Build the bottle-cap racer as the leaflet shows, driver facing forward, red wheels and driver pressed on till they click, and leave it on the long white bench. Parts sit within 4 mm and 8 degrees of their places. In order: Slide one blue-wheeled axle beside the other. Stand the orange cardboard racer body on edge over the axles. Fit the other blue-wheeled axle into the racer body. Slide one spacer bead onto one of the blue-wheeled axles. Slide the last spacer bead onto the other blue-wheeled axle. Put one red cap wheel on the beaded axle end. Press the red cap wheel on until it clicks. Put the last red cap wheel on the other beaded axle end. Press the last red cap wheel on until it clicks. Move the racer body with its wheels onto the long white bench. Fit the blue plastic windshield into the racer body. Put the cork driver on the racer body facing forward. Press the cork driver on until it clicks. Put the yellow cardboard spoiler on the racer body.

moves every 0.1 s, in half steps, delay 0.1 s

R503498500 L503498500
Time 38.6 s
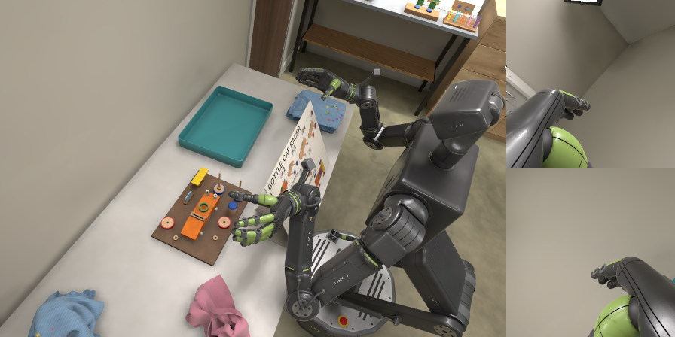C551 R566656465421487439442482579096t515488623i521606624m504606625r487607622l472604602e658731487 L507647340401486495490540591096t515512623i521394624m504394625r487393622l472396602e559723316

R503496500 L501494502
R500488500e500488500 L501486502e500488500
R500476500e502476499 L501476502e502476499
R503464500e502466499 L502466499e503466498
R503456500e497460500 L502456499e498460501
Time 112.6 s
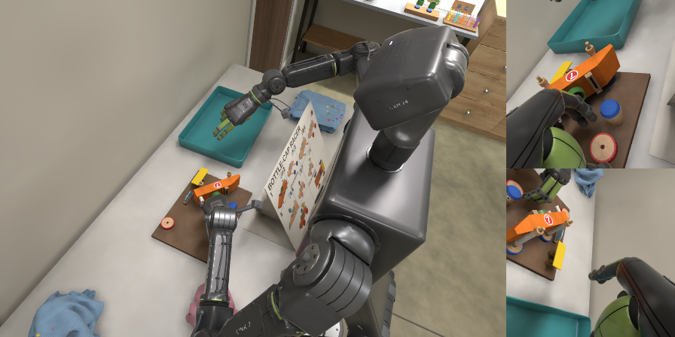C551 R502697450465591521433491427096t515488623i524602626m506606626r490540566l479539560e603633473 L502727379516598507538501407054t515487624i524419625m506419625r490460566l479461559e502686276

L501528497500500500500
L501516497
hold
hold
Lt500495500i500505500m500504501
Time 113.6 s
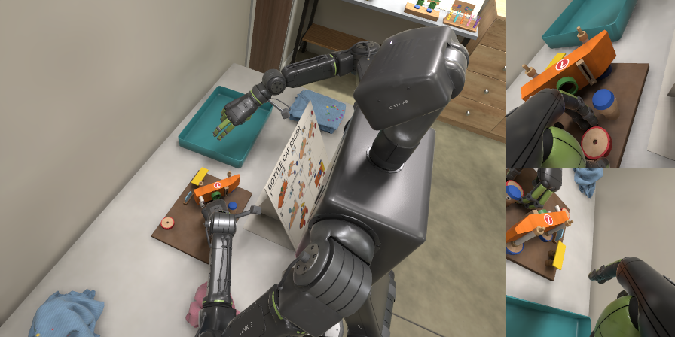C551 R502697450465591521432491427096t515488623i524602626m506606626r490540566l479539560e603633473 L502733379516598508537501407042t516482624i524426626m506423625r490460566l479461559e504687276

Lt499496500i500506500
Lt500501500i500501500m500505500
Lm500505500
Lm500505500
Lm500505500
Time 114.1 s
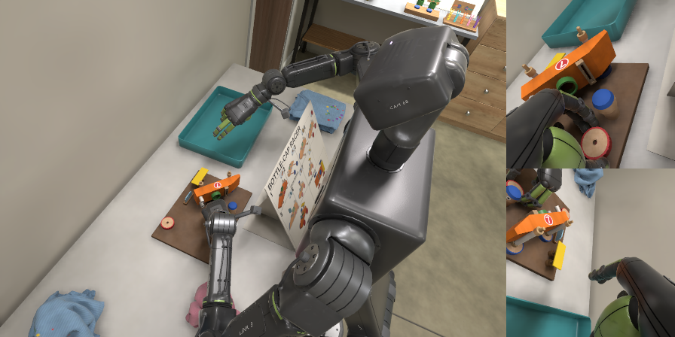C551 R502697450465591521433491427096t515488623i524602626m506606626r490540566l479539560e603633473 L502733379516598508537501407039t515482625i524428626m507428625r490460566l479461559e504687276

Lt500494499i500504499m499502499
Lt500487498i499507499m499504499r500500498l500500498
Lt501481496i499509498m499507498r500500497
L503500496t501482496m500508498l501500497
L501494497i499510498m500509498r500500497
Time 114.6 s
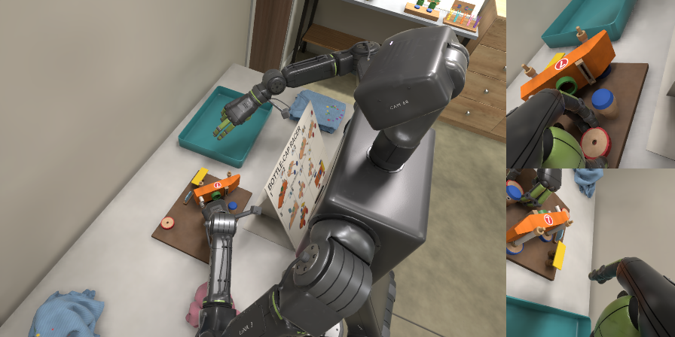C551 R502697450465591521433491427096t515488623i524602626m506606626r490540566l479539560e603633473 L502733379516598507537501407035t515479624i524430625m506428625r490460563l479461557e504687276

L501486497r500500497l501499498
L501472497t502483497l501500498
L501466497r500500497l500500498
L501476497
Lt502482496i499509498r500499497l500500498
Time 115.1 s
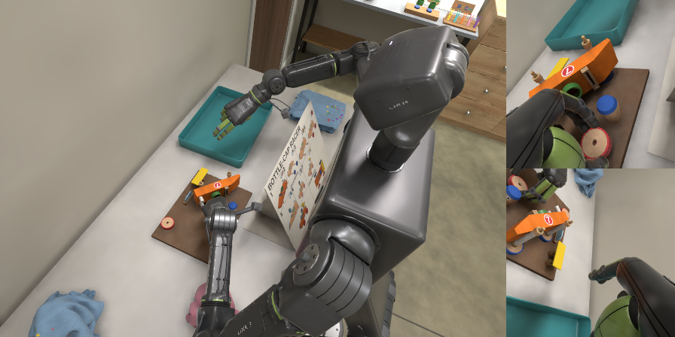C551 R502697450465591521433491427096t515488623i524602626m506606626r490540566l479539560e603633473 L502728379516598507538501407035t515480624i524430626m506429625r490460560l479460554e502686276

hold
Lr500499498l500499498
hold
hold
Lr500499499l500499499
hold
hold
Lr499499499
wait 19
R495478491486502499500t500515502i500492500m500489500 L499470498
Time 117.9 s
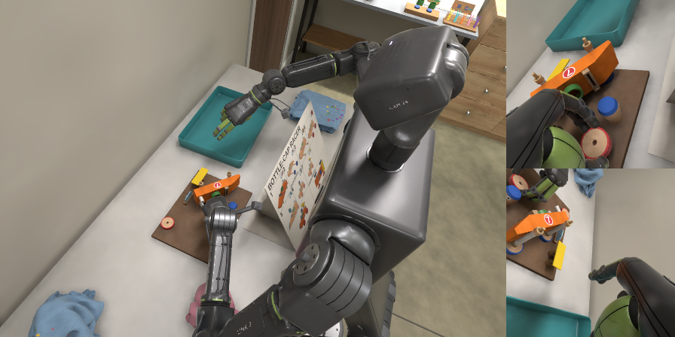C551 R502697450465591521433491427096t515488623i524602626m506606626r490540566l479539560e603633473 L502727379516598507538500407035t515480624i524430626m507429625r490458556l478458551e502686276

R490456482471504498500t500517502i500491500m500488500 L494442497501500497500
R484446475466504496500t500514501i500491500m500489500 L488426495508496489500
R480444468463502495500t500509499i500492499m500489499 L482424492513492477500
R477442462463502495500t500508500i500490500m500489500e481498503 L476432490514492472500
R475444459464504497500t500505500m500494500 L475442491515492469500
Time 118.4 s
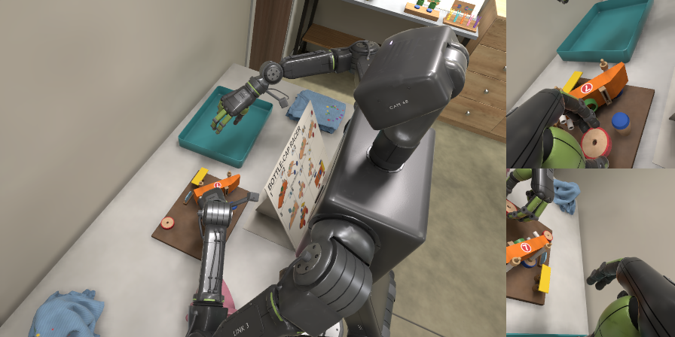C551 R498687444468595499430475433071t515505625i524591626m506592625r490540566l479539560e602633473 L500713379524596512540501409035t515480624i524430626m507429625r490458556l478458551e498683275

R474444457464504497500t500503500m500495500 L476450493517490468500
R473446455463502495500t500502500i500500499m500499500 L476456493518490467500
R472448454463504495500t500507499i500499499m500497499r500500497l500500498 L477462495518490467500
R471450452464504497500t500501500i500499500m500499500r500499500l500499500 L477466495517490468500
R471454447462504498500t500505500i500496501m500496500r500500499l500500499 L479468495517492468500
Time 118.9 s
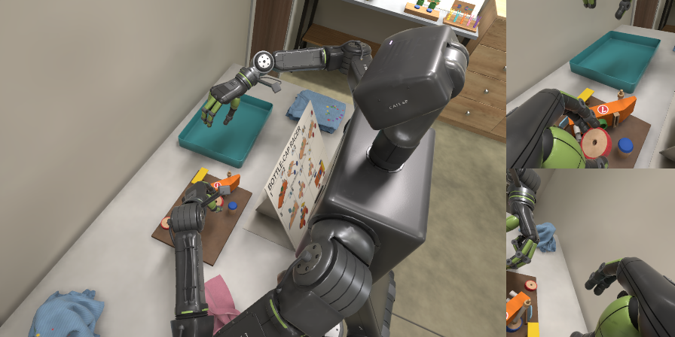C551 R490671430471589464426455449054t515514624i524583625m506583625r490540565l479539559e593635474 L493699378552580531550501413035t515480624i524430626m507429625r490458556l478458551e496678268

R470456446462504498500t500497500i500500501m500499500r500500502l500500501 L477470496517492468500
R470462441464504497500i500501500e461516496 L478472498517490468500
R468470438466504496500e458520494 L479474500517490468500
R471488443476502497500e461524492 L481476503517490468500
R479504454488500500500e468518492 L482476505517490468500
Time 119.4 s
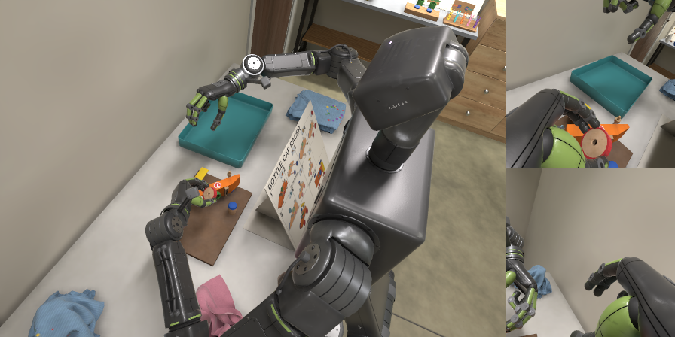C551 R481661414471573438424444469055t515512624i524582626m506582625r490540566l479539559e583640473 L488690379570555547557498418035t515480624i524430626m507429625r490458556l478458551e498679267

R490506474496500500500e482508496 L485480506517490468500
R499500489 L486480508517490468500
L484480509517490468500
L487482509517490468500
L489482513517490468500
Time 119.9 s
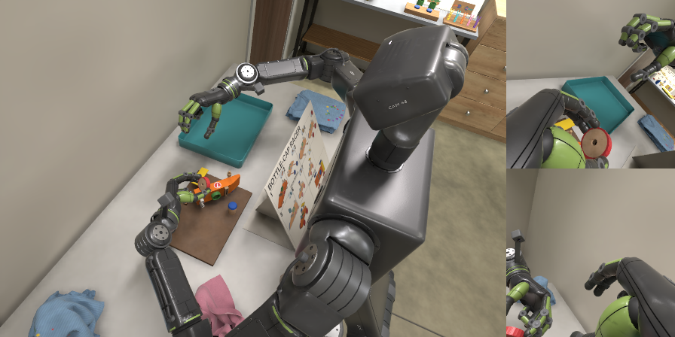C551 R478662409471571436424443471056t515512624i524583626m506582625r490540566l479539559e581641472 L483684382577524560563491423035t515480624i524430626m507429625r490458556l478458551e502684270

L488484516517490468500
L488486516517490468500
L490486515517490468500
L494484517517490468500
L492486518517490468500
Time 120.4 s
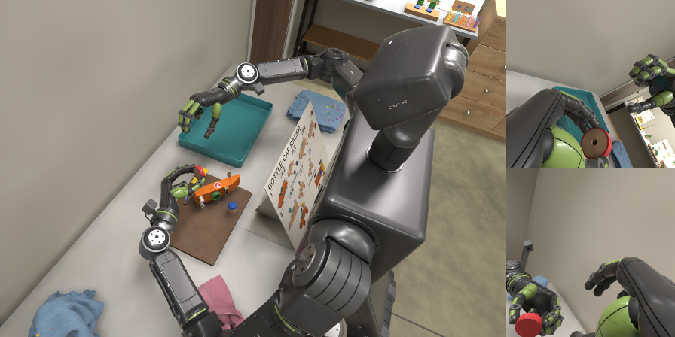C551 R478662410471571436424443471056t515512624i524583626m506582625r490540566l479539559e581641472 L480679386574494567566484426035t515480624i524430626m507429625r490458556l478458551e507689275

L493486520517490468500
L495488521517490468500
L495488521517490468500
L496488523517490468500
L498488522517490468500
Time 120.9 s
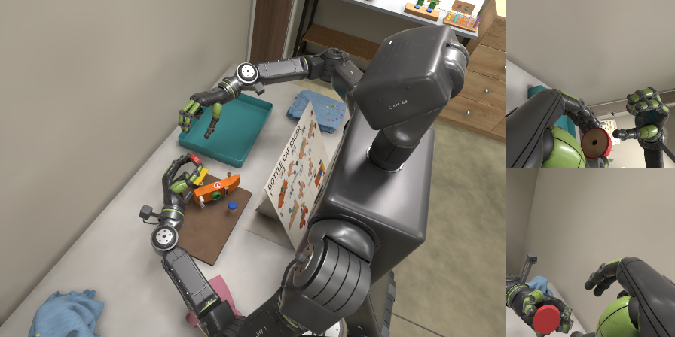C551 R478662410471571436424443471056t515512624i524583626m506582625r490540566l479539559e581641472 L477674393559459570566473429035t515480624i524430626m507429625r490458556l478458551e517695286

L498488522517490468500e529514532
L498490522517490468500
L499490523517490468500
L500490521517490468500
L502490520517490468500
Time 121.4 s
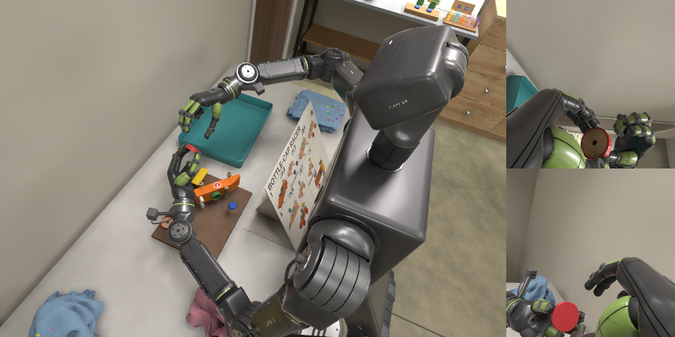C551 R478662410471571436424443471056t515512624i524583626m506582625r490540566l479539559e581641472 L476671399538436567563465430035t515480624i524430626m507429625r490458556l478458551e524699293

L503492514516490471500
L503492510513492474500
L502494504509496484500
L502496499503498494500
hold
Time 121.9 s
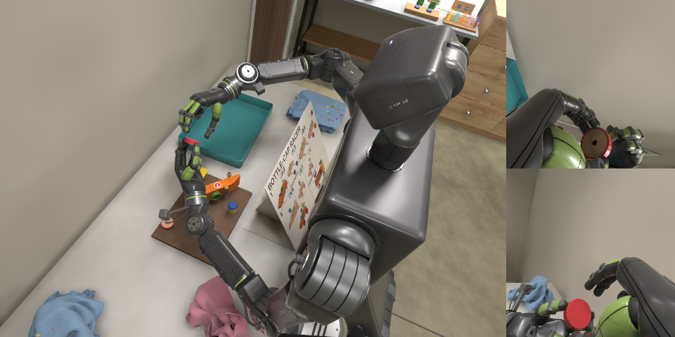C551 R479662410471571436424443471056t515512624i524583626m506582625r490540566l479539559e581641472 L475669403516421560558459430035t515480624i524430626m507429625r490458556l478458551e534700301

Lt503482496i498510497m500508497r500499500
R500500496
R496508489
R492518482
R493520479
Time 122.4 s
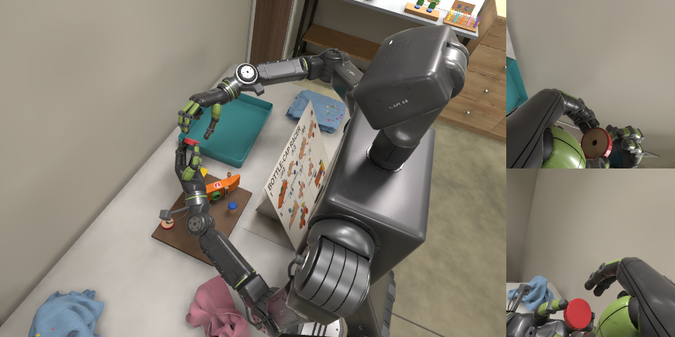C551 R478663409471571436424443471056t515512624i524583626m506582625r490540566l479539559e580642472 L475669403515421560558458430035t516480624i523430625m507430625r490457556l478458551e535701301

R495516482503502501500
R498506488
R501498493500500500500
hold
Rt500505500i500495500m500495500
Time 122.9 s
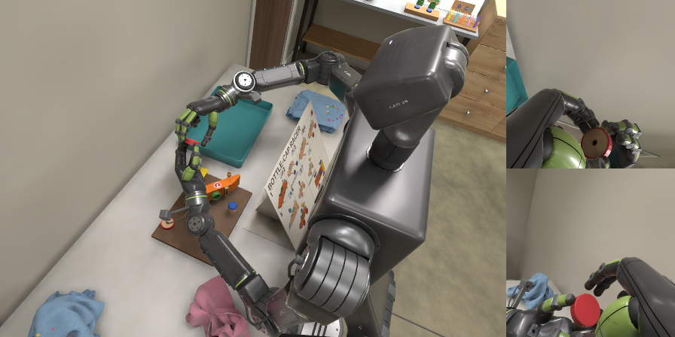C551 R476667406471571436423443471056t515512624i524583626m506582625r490540566l479539559e578643471 L475669403515421560558458430035t516480624i523430625m507430625r490457556l478458551e535701301

Lt500482496i499509498
R501498497t500505500i500495500
Rt500504500i500495500m501496500
Rt500504500i500495500m501496500
Ri500494500m500496500
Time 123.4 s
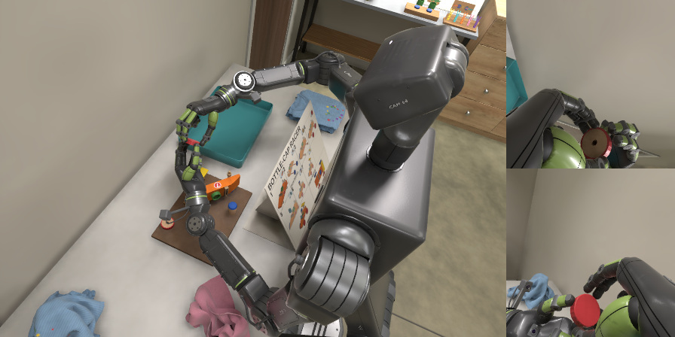C551 R476667406471571436423443471043t515518624i524576626m506576625r490540566l479539559e578643471 L475669403515421560558458430035t515480624i524430625m507429625r490457556l478458551e535701301

Rt500504500i500494500m500496500
Rt500504500i500494500m500499500
Rt499500500i500498499
Rt501513497i499493498m500494498r500500498l500500499
Rt502526493i498487496m499488496r500500497l500500497
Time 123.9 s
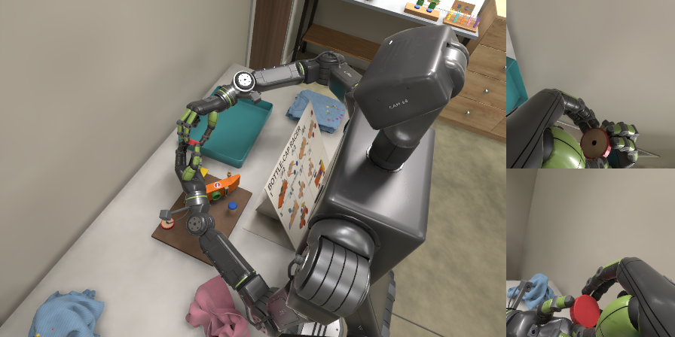C551 R476667406471571436423443471038t515520625i524571626m507573625r490540566l479539559e578643471 L475669403515421560558458430035t514480624i524430625m507429625r490457556l478458551e535701301

Rt503535488i498482495m499484494l501500497
Rt503533489i498482495r500500497
Rt503533489i498480495m500483495r500500497l501501498
Rl501501498
Rt503533488r500500497l500500498
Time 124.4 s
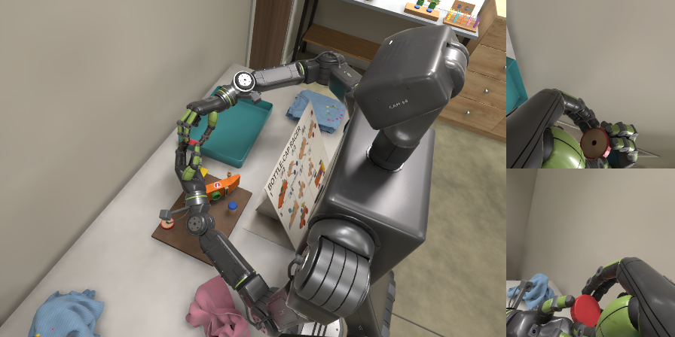C551 R476667406471571436423443471034t516522624i524570626m506571625r490540561l479540555e578643471 L475669403515421560559458430035t514480624i524430625m507429625r490457556l478458551e535701301

Rt503534488i498482494l500500498 Lt504482496
Rm499484494r500500497l500500498 Lt503487498i499507499m500507498
Lt501495500i500502500m500502500
Rr500501498l500501498 Lt500501500i500499500m500499500
Lt500503500i500497500m500497500
Lt500505500i500495500m500495500
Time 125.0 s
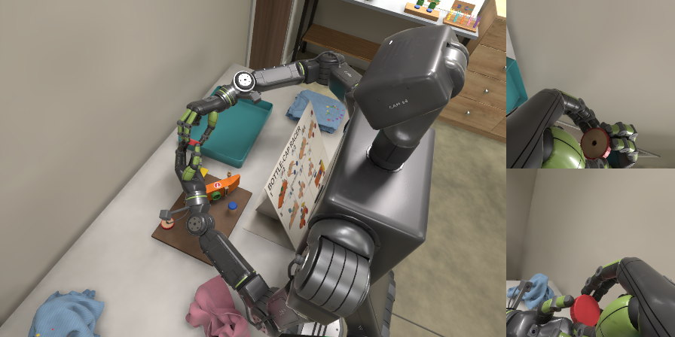C551 R476667406471571436423443471033t515522624i525570625m506571625r491541558l479540552e578643471 L475669403515421560559458430038t513481625i524429626m507428625r490457556l478458551e535701301

Rr499501499l500501499 Lt501508500i500489500m500490500r500502503l501501504
Lt501505500i500491500m499493500l500501503
Li500495500r500502507l501502506
Rt504534488r500502499 Lr500500504l500500503
Lr500500503l500500503
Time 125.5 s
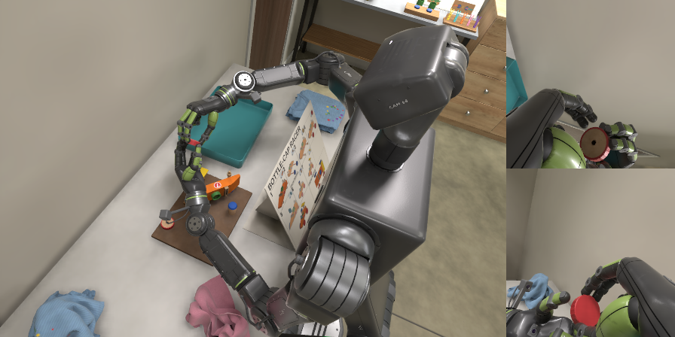C551 R476667406471571436423443471033t515522624i525570625m506571625r490542557l478542551e578643471 L475669403515421560558458430054t514488625i524419626m506419625r490459560l478460555e535701301

L500500496r500500502l500500502
L499514485r500500502
R503498496503500501500 L496528472497500504500r500500502
R505498497511498496500 L495530471490500515500r500500502l501500501
R506498499522496490500 L493522474484500525500
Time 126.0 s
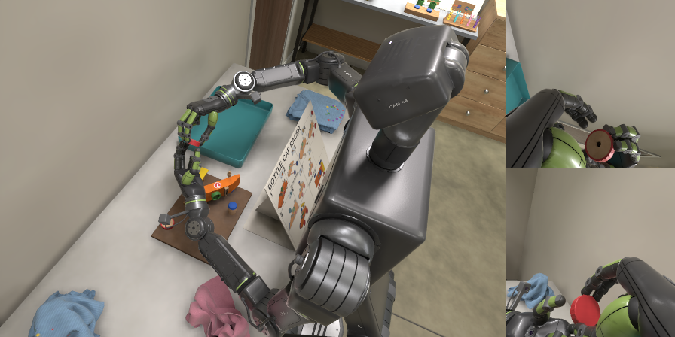C551 R477667406471572437423443470033t515522624i525570625m506571625r490543556l478542551e577641471 L474673399517423561560459431054t515488625i524419626m506419625r490459565l478460559e535701298

R506504494530496488500 L492516477480500529500r500501501
R507512492533496489500 L492516477477500529500
R507518492533496489500e470444500 L495514478477500529500l500501500
R506522490532498487500t505534488i496482495 L496512480478500530500
R508526489532498487500 L497512481478500530500
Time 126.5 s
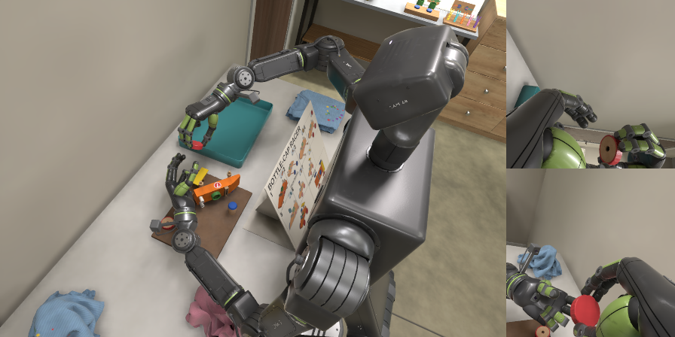C551 R478671406482589459420463454033t515522624i525570625m506571625r490543556l478542551e570627472 L473679394535444575570463439054t515488625i524419626m506419625r490460566l479461559e526699288

R507532487533496486500 L497512481477500529500e466484459
R507540487534496488500 L497512481477500529500e466482459
R506548485533496489500 L497512481478500530500e468482463
R506562485531496490500 L497510481480500529500e471482464
R505574488529496491500 L498510483478500530500e471480464
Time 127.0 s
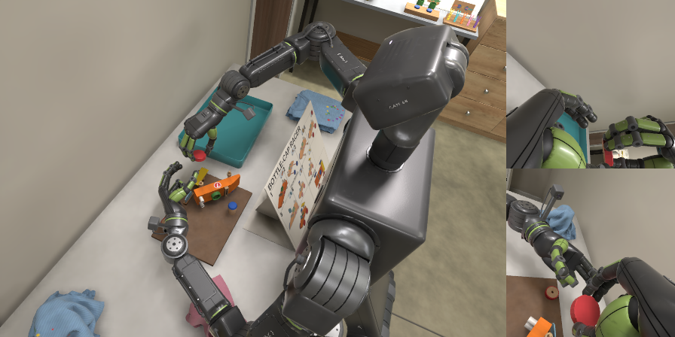C551 R480681404494599485418486444034t517522624i523570625m506571625r490543556l478542551e561620470 L472684391546470583579471446054t515488625i524419626m506419625r490460566l478461559e519695280

R506582490521498493500 L498510483478500530500
R505582493511500496500 L499510485477500529500
R504570495 L499508485477498529500
R504550498 L500508484477500529500
R502526499 L501510486479500528500
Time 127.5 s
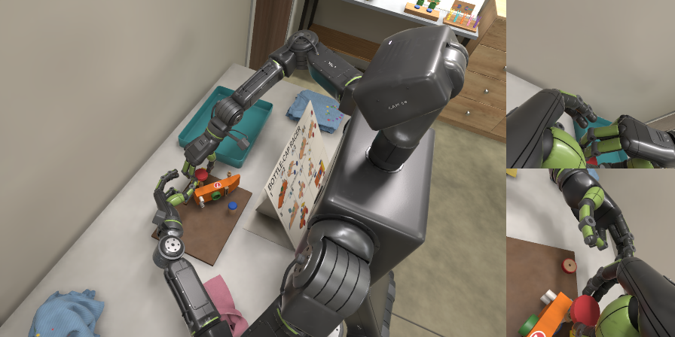C551 R481704402500600501419501442034t517522624i523570625m506571625r490543556l478542551e552628465 L471689386550505587586485451054t515488625i524419626m506419625r490460566l478461559e510688268

Rt502534488 L499510487480500529500
R502498499 L499510487478500530500
L499508487477500529500
L499508487477500529500
L500510488478500530500
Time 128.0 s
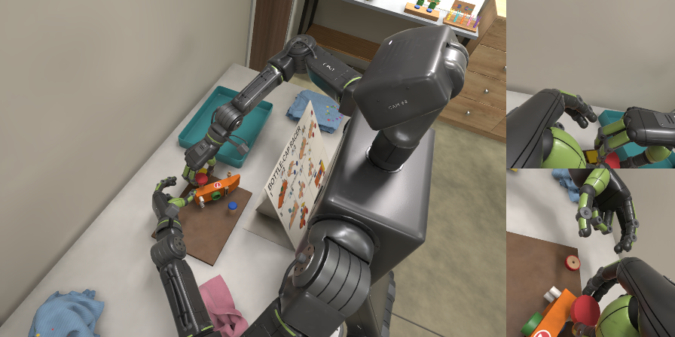C551 R481706402500600501419500442034t516522624i523570625m506571625r490543556l478542551e552629465 L470693383545532583588498453054t515488625i524419626m506419625r490460566l478461559e506683264

L502510487478498530500
L502510487477498529500
L503510489477500529500
L501510490478500530500
L501510490478500530500
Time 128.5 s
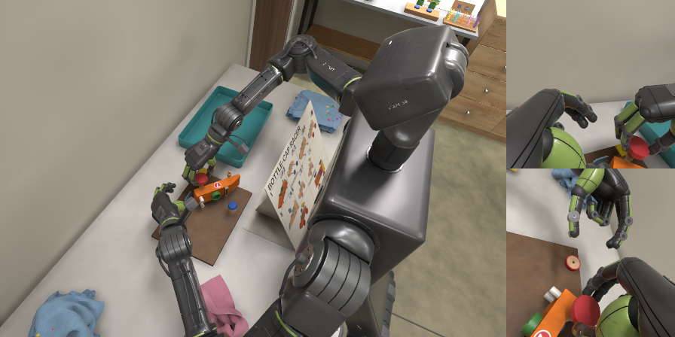C551 R481706402500600501419500442034t516522624i523570625m506571625r490543556l478542551e552629465 L470698379530563572586514452054t515488625i524419626m506419625r490460566l478461559e508684263

Rt501534488 L503508489477500529500
L503510489477500529500
L504510491477500529500
L504510491477500529500
L504512491478500530500
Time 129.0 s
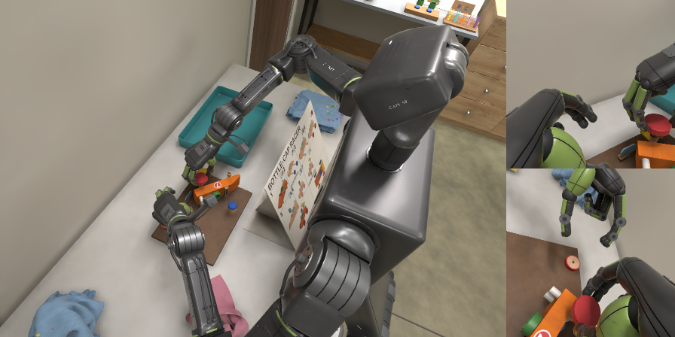C551 R481706402500600501419500442034t514522624i523570625m506572625r490543556l478542551e552629465 L469701376511580558581526448054t515488625i524419626m506419625r490460566l478461559e509685264

L504512491478500530500
L504512491477500529500
L503510494479500528500
L503512494480500529500
L505512493479498528500
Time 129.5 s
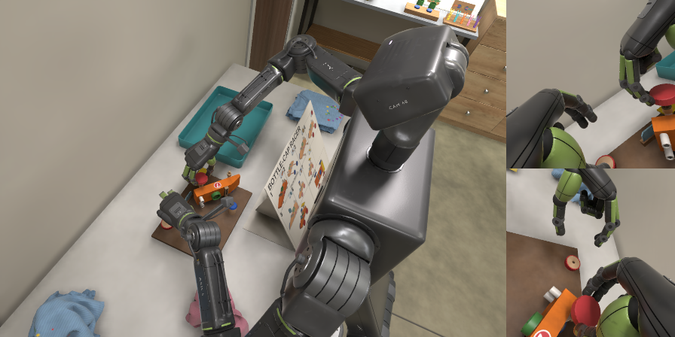C551 R481706402500600501419500442034t514522624i523570625m506572625r490543556l478542551e552629465 L468706373485591539572537441054t515488625i524419626m506419625r490460566l478461559e513689267

L506512494481498524500
L503506496488500516500
hold
hold
hold
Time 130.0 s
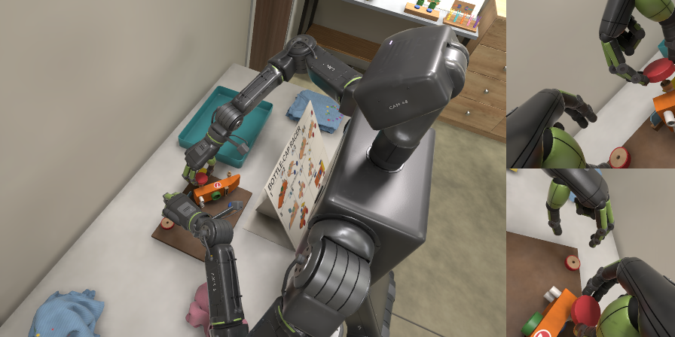C551 R481706403500600501419500442034t514522624i523570625m506572625r490543556l478542551e552629465 L468708371471591528566541437054t515488625i524419626m506419625r490460566l478461559e515690268

hold
Rt504534488
L503500501
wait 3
R502504499502500499500e494498497
R501512497e490500494
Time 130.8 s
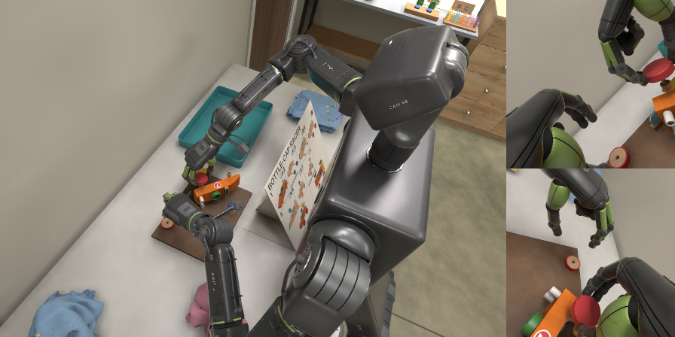C551 R481707403500600501419501442034t514522624i523570625m506572625r490543556l478542551e551629465 L469708372471591528566541437054t515488625i524419626m506419625r490460566l478461559e515690268

R501512497
R502510499
R502506499
hold
hold
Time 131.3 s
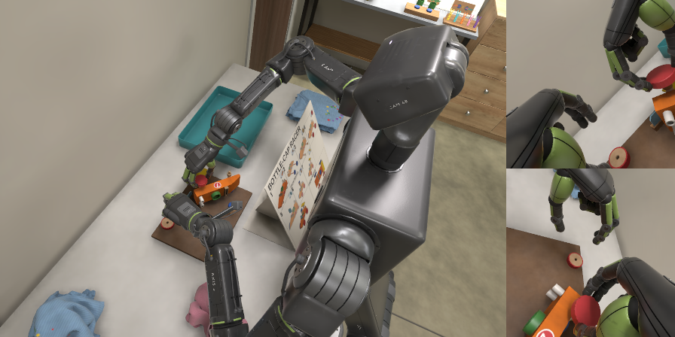C551 R481709402501600501419501442034t514522624i523570625m506572625r490543556l478542551e551630464 L468708372471591528566541437054t515488625i524419626m506419625r490460566l478461559e515690268

R502502499
R502504499t504526492i499486496m500487495
Rt501509498i500495499m500496499
Rt500499500i500501500m500501500
Rt499497500i499503500m500503500
Rt499496500i499505500m500505500
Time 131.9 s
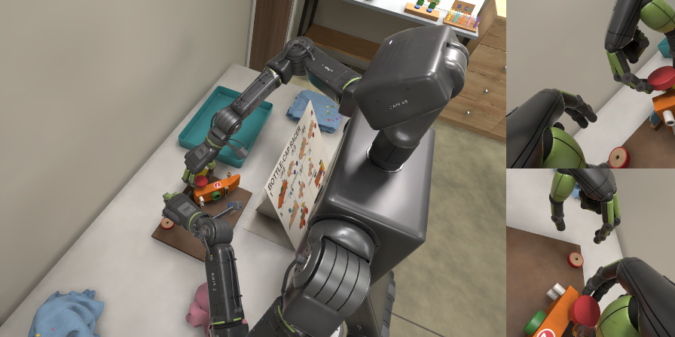C551 R481710402501600501419501442037t515520624i523571626m506573625r490543556l478542551e550630464 L468708372471591528566541437054t515488625i524419626m506419625r490460566l478461559e515690268

Rt500492500i500509500m500509500r500498504l500499504
Rt500494500i501507500m500506500r500499503l500499503
Rt501497500i501503500m501502500r500498507l501498505
R502496499r500499504l500500503
R502486499t501501500r500500504l500500503
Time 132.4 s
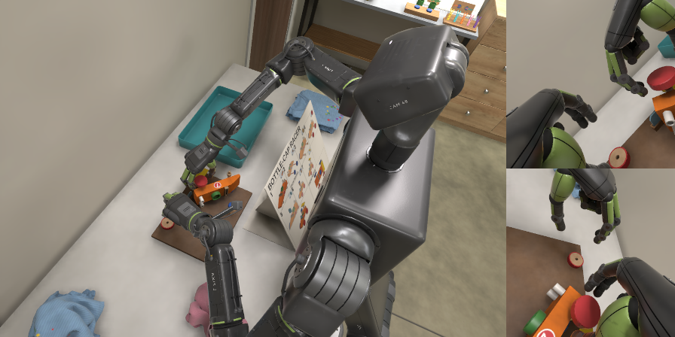C551 R481710402501600501419501442052t515513624i524580626m506580625r490541561l479540555e550630464 L468708372471591528566541437054t515488625i524419626m506419625r490460566l478461559e515690268

R503476501t500501500r500500502l500500503
R503480501r500500502l500500502
R502492499r500500502
Rr500500502l500500501
Rt500506500i500494500m500494500r500499501l501499501
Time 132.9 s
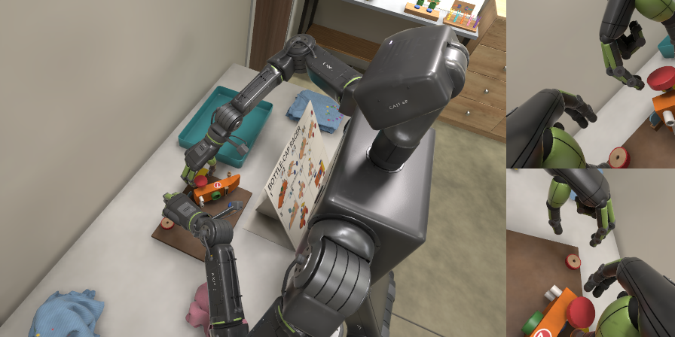C551 R481707403501600501419501442050t515514624i524579626m507580625r490541565l478540558e551629465 L469708372471591528566541437054t515488625i524419626m506419625r490460566l478461559e515690268

Rt500512500i500488500m500488500
Rt500512500i500488500m500488500
Rt500510500i500494500m500493500
Rt500503500i500495500m500495500
Rt500503500
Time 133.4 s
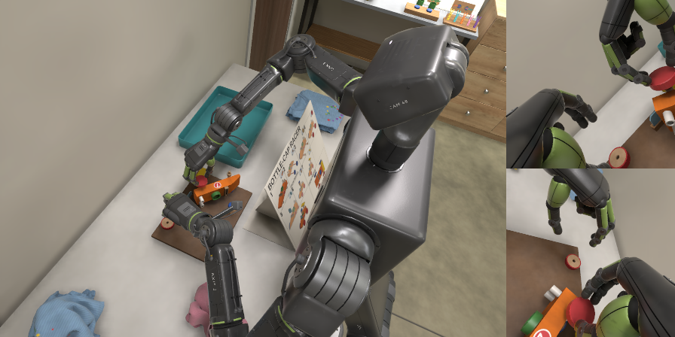C551 R481707403501600501419501442024t515527624i524567626m507567625r490540566l479539559e551629465 L468708372471591528566541437054t515488625i524419626m506419625r490460566l478461559e515690268

Rt500503499i500496499
Rt501513497i499493498m499494498r500501498l500500498
Rt500501500i500501500m499500500r500500501l500500501
R502506499i500502501m500501501r500500501l500500501
R502516499l500500501
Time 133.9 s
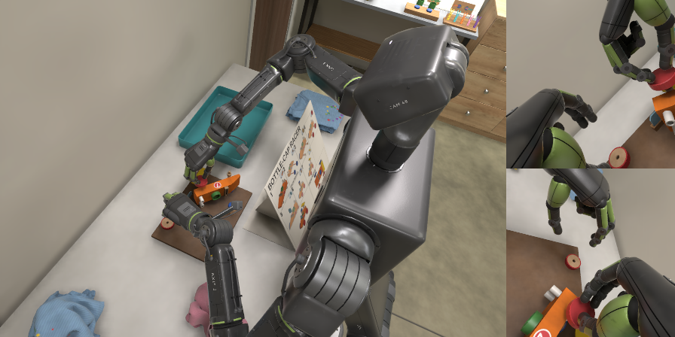C551 R481707403500600501419501442016t515532624i524563625m506563625r490540566l479539560e551629464 L469708372471591528566541437054t515488625i524419626m506419625r490460566l478461559e515690268

R502522499t500497501
R504530500t500497501
R505530502i500504501
Rm500503501
R505518504t500497501i501505501
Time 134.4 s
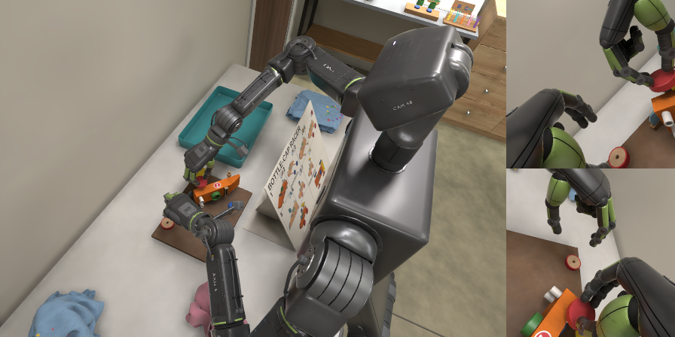C551 R481708402499600501419500441016t515530624i523561625m506562625r490540566l479539560e551630464 L469708371471591528566541437054t515488625i524419626m506419625r490460566l478461559e515690269

R505510504i501506501m500504501
R504500503
R505494502i501506501
R504494500t499496501
R504494498t500494500i500509500m500507500
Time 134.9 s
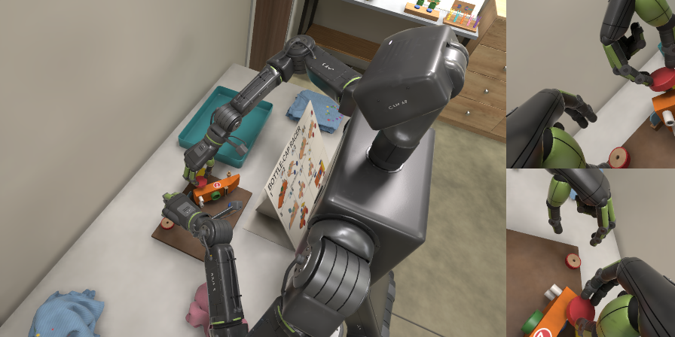C551 R481707403501600501419501442023t515528625i524567626m506566626r490540566l479539560e551629464 L468708372471591528566541437054t515488625i524419626m506419625r490460566l478461559e515690269

Rt500486500i500513500m500514500
Ri499510500m500512500
hold
hold
hold
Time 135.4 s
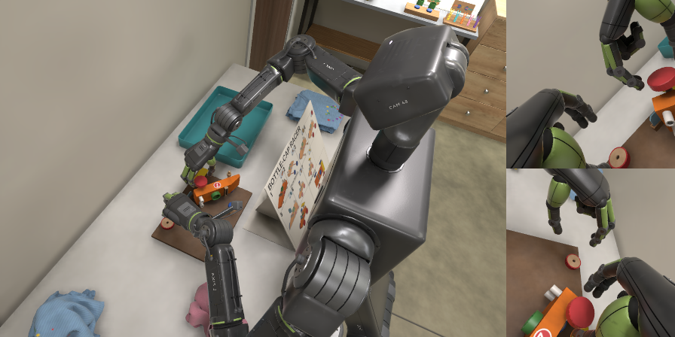C551 R481707403501600501419501442050t515514625i523579626m506579626r490540566l479539560e551629465 L468708372471591528566541437054t515488625i524419626m506419625r490460566l478461559e515690268

hold
hold
R502500499
R502512499
R501524497
R501520497
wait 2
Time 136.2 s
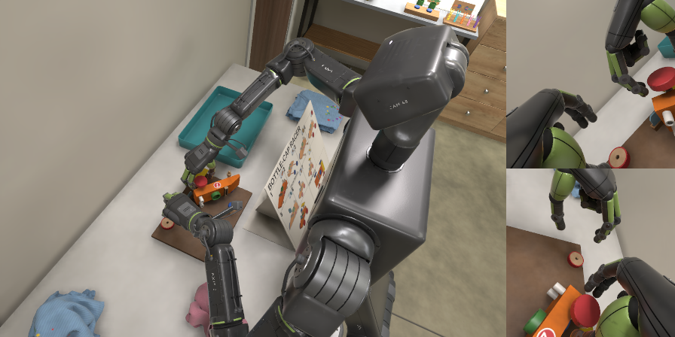C551 R481711403501600501419501442050t515514625i523579626m506579626r490540566l479539560e551631464 L468708372471591528566541437054t515488625i524419626m506419625r490460566l478461559e515690268

Rt500508500i500495500m500494500
hold
Rt500508500i500494500m500494500
Rt500506500i500494500m500494500
Rt500500499i500494500m500499500
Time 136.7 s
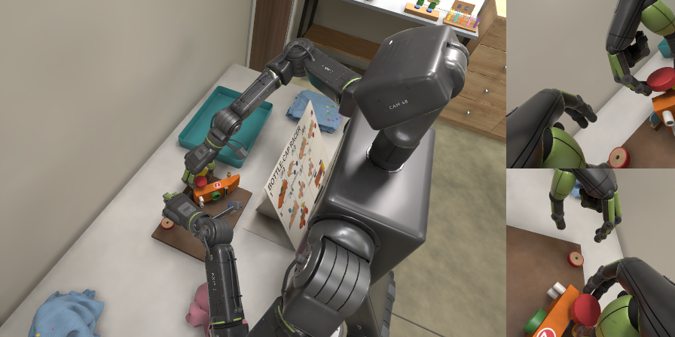C551 R481711403501600501419501441038t515521625i523574626m506574626r490540566l479539560e551631464 L469708372471591528566541437054t515488625i524419626m506419625r490460566l478461559e515690268

Rt500507498i500496499m500497498
Rt502522495i499491498m500491497r500500497l500500498
Rt503534489i499486496m500485495l501500497
Rt504537487i498483495m499483494r500500497
R502492499i498482495m499482494r500500497l501501497
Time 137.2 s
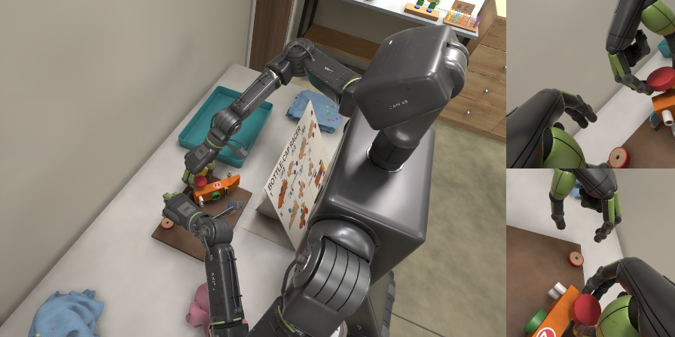C551 R481711403501600501419501442034t515523624i524571626m506573625r490540564l479539557e551631464 L468708372471591528566541437054t515488625i524419626m506419625r490460566l478461559e515690268

R502490499r500500497
R502492499r500500497l500500498
Rr500500497l500500498
hold
Rr500501497l500501498
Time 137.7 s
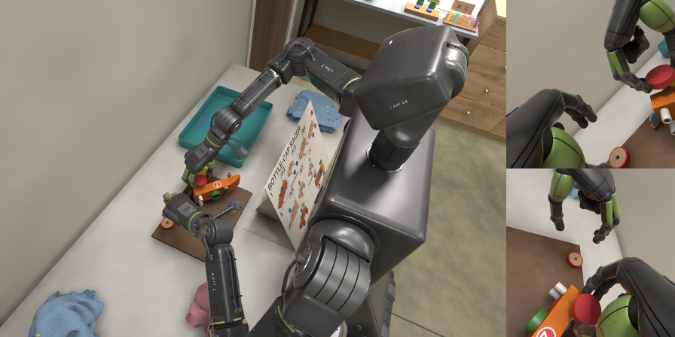C551 R481710403501600501419501442033t515523624i524571626m505572625r491540559l479540554e551631464 L468708372471591528566541437054t515488625i524419626m506419625r490460566l478461559e515690268

hold
R502502499e494496497
R502506499t503527491i498486496m500486495l500500499
Rt501509498i499495499m500495499l501500500
Rt500499500i500501500m500501500r500500501l500500501
Rt500497500i500503500m500503500l500500501
